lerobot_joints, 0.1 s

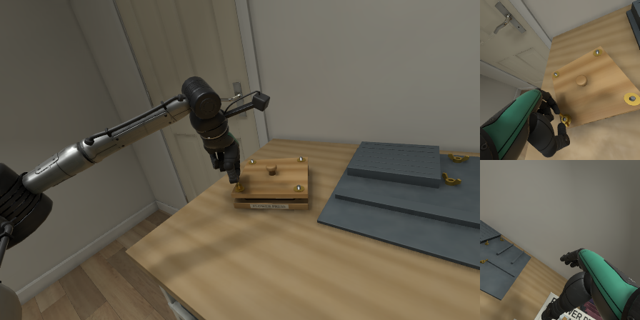R joints 134 84 -55 118 -94 91 -147, 449 -341 338, 43 0 -91, 91 0 43, 96, tips 15 -12 123, 21 106 124, 4 106 125, -13 107 122, -28 104 102. L joints 140 76 -107 107 78 -90 64, 536 380 72, -16 -12 -98, -80 -57 20, 9, tips 18 -30 106, 18 -65 107, 6 -44 74, -10 -40 66, -22 -39 60. Torso joints 114. Base. Head 39 11. Camera 216 59 333, 67 62 -42, 60 -78 -19
{"right_j1.pos": 133.9, "right_j2.pos": 84.1, "right_j3.pos": -54.7, "right_j4.pos": 118.3, "right_j5.pos": -93.7, "right_j6.pos": 91.1, "right_j7.pos": -147.0, "right_grip.pos": 100, "right_thumb_x.pos": 15.0, "right_thumb_y.pos": -12.1, "right_thumb_z.pos": 123.1, "right_index_x.pos": 21.1, "right_index_y.pos": 105.7, "right_index_z.pos": 124.2, "right_middle_x.pos": 4.0, "right_middle_y.pos": 106.3, "right_middle_z.pos": 125.3, "right_ring_x.pos": -12.5, "right_ring_y.pos": 106.7, "right_ring_z.pos": 121.6, "right_little_x.pos": -28.1, "right_little_y.pos": 104.4, "right_little_z.pos": 102.2, "left_j1.pos": 139.7, "left_j2.pos": 76.0, "left_j3.pos": -107.0, "left_j4.pos": 107.2, "left_j5.pos": 78.4, "left_j6.pos": -90.0, "left_j7.pos": 64.3, "left_grip.pos": 10, "left_thumb_x.pos": 17.7, "left_thumb_y.pos": -29.8, "left_thumb_z.pos": 106.1, "left_index_x.pos": 17.7, "left_index_y.pos": -64.5, "left_index_z.pos": 107.4, "left_middle_x.pos": 6.3, "left_middle_y.pos": -43.7, "left_middle_z.pos": 74.2, "left_ring_x.pos": -10.2, "left_ring_y.pos": -39.9, "left_ring_z.pos": 66.2, "left_little_x.pos": -21.7, "left_little_y.pos": -38.7, "left_little_z.pos": 59.9, "t1.pos": 113.5, "forward.pos": 0.0, "left.pos": 0.0, "turn_left.pos": 0.0, "pan.pos": 39.0, "tilt.pos": 11.0}

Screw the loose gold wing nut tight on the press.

{"right_j1.pos": 134.0, "right_j2.pos": 84.0, "right_j3.pos": -54.6, "right_j4.pos": 118.2, "right_j5.pos": -93.7, "right_j6.pos": 91.2, "right_j7.pos": -147.0, "right_grip.pos": 100, "right_thumb_x.pos": 14.9, "right_thumb_y.pos": -12.0, "right_thumb_z.pos": 123.1, "right_index_x.pos": 21.1, "right_index_y.pos": 105.6, "right_index_z.pos": 124.3, "right_middle_x.pos": 3.9, "right_middle_y.pos": 106.3, "right_middle_z.pos": 125.3, "right_ring_x.pos": -12.6, "right_ring_y.pos": 106.7, "right_ring_z.pos": 121.6, "right_little_x.pos": -28.2, "right_little_y.pos": 104.3, "right_little_z.pos": 102.2, "left_j1.pos": 138.4, "left_j2.pos": 69.3, "left_j3.pos": -107.3, "left_j4.pos": 104.0, "left_j5.pos": 77.7, "left_j6.pos": -102.2, "left_j7.pos": 96.7, "left_grip.pos": 9, "left_thumb_x.pos": 17.4, "left_thumb_y.pos": -29.9, "left_thumb_z.pos": 106.4, "left_index_x.pos": 17.6, "left_index_y.pos": -64.3, "left_index_z.pos": 107.8, "left_middle_x.pos": 6.3, "left_middle_y.pos": -43.7, "left_middle_z.pos": 74.4, "left_ring_x.pos": -10.3, "left_ring_y.pos": -40.5, "left_ring_z.pos": 65.3, "left_little_x.pos": -21.5, "left_little_y.pos": -38.6, "left_little_z.pos": 59.9, "t1.pos": 113.2, "forward.pos": 0.0, "left.pos": -0.1, "turn_left.pos": 0.0, "pan.pos": 38.9, "tilt.pos": 11.1}
